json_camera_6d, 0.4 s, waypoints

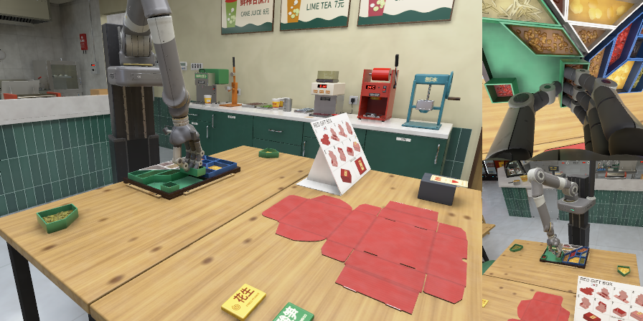R -210 21 1224, 8 90 42, 58 -39 72, 0, tips 0 -12 175, 30 9 178, 0 9 178, -30 8 178. Base. Camera 448, 2 -96 -28
{"arm": {"position": [-0.210, 0.021, 1.224], "rotation": [-0.810, -0.182, 0.557, 0.580, -0.386, 0.718], "gripper": 0.000, "thumb": [0.000, -0.012, 0.175], "index": [0.030, 0.009, 0.178], "middle": [0.000, 0.009, 0.178], "ring": [-0.030, 0.008, 0.178]}, "base": [0.000, 0.000, 0.000]}

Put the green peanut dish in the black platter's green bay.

{"arm": {"position": [-0.212, 0.038, 1.231], "rotation": [-0.810, -0.182, 0.557, 0.580, -0.386, 0.717], "gripper": 0.000, "thumb": [0.000, 0.002, 0.168], "index": [0.030, 0.001, 0.174], "middle": [0.000, 0.001, 0.174], "ring": [-0.030, 0.000, 0.175]}, "base": [0.000, 0.000, 0.000]}
